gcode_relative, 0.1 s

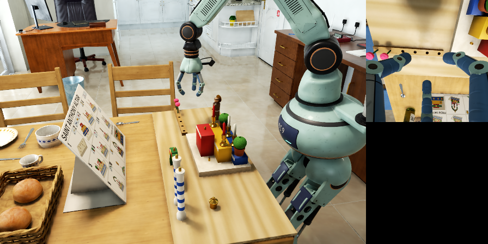R 400 -230 189, 0 1 -100, 45 89 1, 59, tips 0 -37 147, 33 19 147, -33 19 147. Base. Camera 636 922 663, -15 -87 -47, -98 18 -2

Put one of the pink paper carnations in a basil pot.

G91 G1 X7.2 Y-21.9 Z-5.4 A0.0 B0.1 C-3.0 S59.0
